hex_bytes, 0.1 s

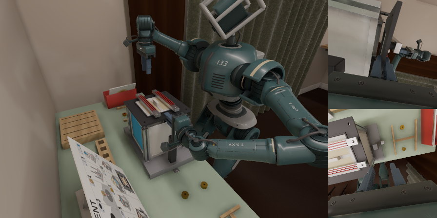R -86 324 863, -1 100 0, -48 -1 88, 40. L 12 423 603, -47 4 88, -2 -100 4, 8. Base. Camera 626, 0 54 84, 100 0 0

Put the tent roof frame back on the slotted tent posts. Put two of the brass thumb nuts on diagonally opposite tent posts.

800800800800800800A2E8027DD80480880080AFFF800800800
